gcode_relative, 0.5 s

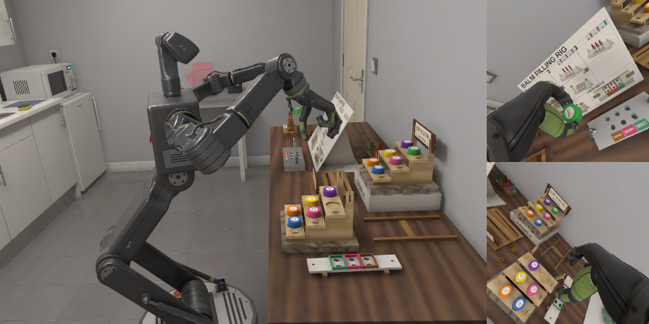R 401 -400 334, 0 1 -100, 100 -1 0, 57, tips 15 11 124, 24 82 125, 6 83 125, -10 40 66, -22 39 60. L 585 330 233, 0 0 -100, -96 26 0, 35, tips 15 -20 124, 23 -70 125, 6 -70 125, -10 -43 56, -22 -41 51. Base. Camera 2 -1421 671, 16 92 -35, 98 -20 -7

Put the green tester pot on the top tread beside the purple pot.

T1 G91 G1 X0.0 Y-0.3 Z-0.1 A0.0 B0.0 C0.0 S56.6
T2 G91 G1 X-25.6 Y-92.8 Z8.8 A0.0 B-0.2 C-19.0 S20.5
